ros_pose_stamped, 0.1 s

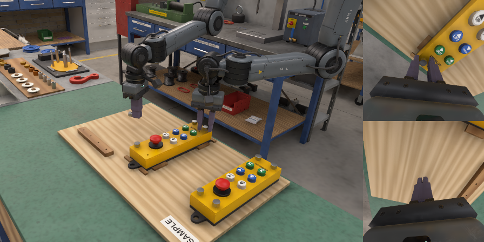R 538 -91 69, -1 2 -100, 77 63 0, 2. L 374 92 73, 0 0 -100, 71 -70 0, 24. Base. Camera 911 820 565, -46 -75 -47, -87 50 5
right_pose: {position: {x: 0.5382, y: -0.0909, z: 0.0694}, orientation: {x: -0.427, y: -0.904, z: -0.005, w: 0.007}}
right_gripper: {position: 0.0020}
left_pose: {position: {x: 0.3736, y: 0.0917, z: 0.0732}, orientation: {x: 0.923, y: 0.385, z: -0.002, w: 0.001}}
left_gripper: {position: 0.0244}
base: {forward: 0.0000, left: 0.0000, turn_left: 0.000}

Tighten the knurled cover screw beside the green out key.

right_pose: {position: {x: 0.5381, y: -0.0908, z: 0.0694}, orientation: {x: -0.427, y: -0.904, z: -0.005, w: 0.007}}
right_gripper: {position: 0.0000}
left_pose: {position: {x: 0.3735, y: 0.0919, z: 0.0733}, orientation: {x: 0.800, y: 0.601, z: 0.001, w: 0.000}}
left_gripper: {position: 0.0250}
base: {forward: 0.0000, left: -0.0001, turn_left: 0.000}
